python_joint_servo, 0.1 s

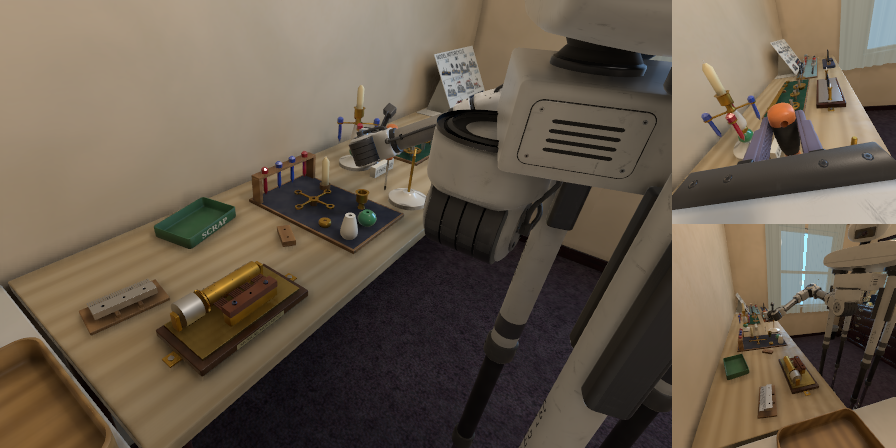R joints 109 103 -115 114 12 -90 118, 457 -596 978, -7 -99 -14, -100 7 1, 33. Torso joints 627. Base. Camera 277 458 1348, 25 -81 -54, -95 -32 5
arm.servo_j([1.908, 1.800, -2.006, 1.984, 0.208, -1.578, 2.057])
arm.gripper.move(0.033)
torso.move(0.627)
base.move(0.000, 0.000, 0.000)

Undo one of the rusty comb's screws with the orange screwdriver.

arm.servo_j([1.908, 1.796, -2.006, 1.982, 0.217, -1.574, 2.054])
arm.gripper.move(0.001)
